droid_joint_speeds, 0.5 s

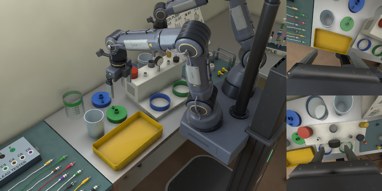R joints -36 39 -5 85 -15 67 44, 462 7 267, 0 0 -100, -10 -100 0, 66. L joints 23 0 5 104 -20 71 -2, 350 379 317, 0 -1 -100, 17 -99 1, 110. Torso joints 579. Base. Camera -383 999 1121, 52 -54 -66, -72 -70 0

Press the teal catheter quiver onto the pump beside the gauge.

[0.14, -0.19, -0.04, 0.13, -0.03, 0.00, -0.17, 0.56, 0.00, 0.00, 0.00, 0.00, 0.00, 0.00, 0.00, 0.00, 0.000, 0.000, 0.000, 0.000]
